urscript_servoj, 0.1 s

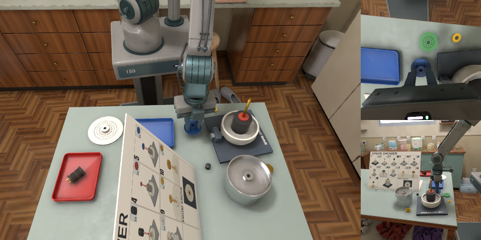R joints -43 34 -35 120 33 35 -16, 477 108 35, 1 0 -100, -2 100 0, 23. Torso joints 526. Base. Camera 892 -24 627, -59 13 -80, 20 98 1
servoj([-0.7514, 0.5903, -0.6065, 2.0977, 0.5817, 0.6130, -0.2854])
rq_move(201)
set_torso([0.526])
set_base([0.000, 0.000, 0.0000])

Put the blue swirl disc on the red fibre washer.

servoj([-0.8157, 0.5048, -0.6834, 2.0805, 0.4867, 0.7075, -0.2065])
rq_move(211)
set_base([0.000, 0.000, -0.0002])
